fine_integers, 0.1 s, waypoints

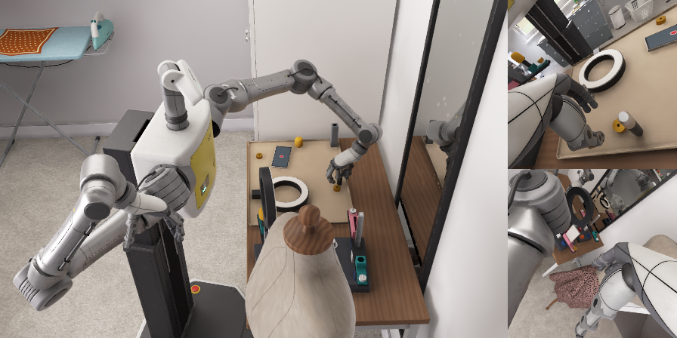R 130 -426 571, -3 -23 -97, 76 63 -17, 104, tips 9 -10 133, 25 112 135, 7 113 135, -11 113 131. L 529 414 90, 0 -1 -100, 86 51 -1, 44, tips 14 -21 134, 25 -81 135, 7 -81 135, -11 -44 72. Base. Camera 588 -1190 1515, -19 73 -65, 98 22 -4
12971,-42606,57111,12766,27800,-3404,10370,875,-1004,13305,2489,11231,13490,652,11271,13533,-1137,11314,13133,52911,41386,9007,15539,27252,-147,4413,1366,-2051,13382,2539,-8056,13523,665,-8111,13514,-1073,-4373,7150,0,0,0

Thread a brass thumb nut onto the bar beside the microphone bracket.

12939,-42645,57062,12821,27818,-3421,10370,877,-993,13308,2491,11221,13493,654,11266,13535,-1140,11305,13136,52831,42115,7604,15940,27017,-33,4481,1366,-1957,13392,2541,-8099,13500,713,-8086,13524,-1072,-4373,7183,5,-33,-4
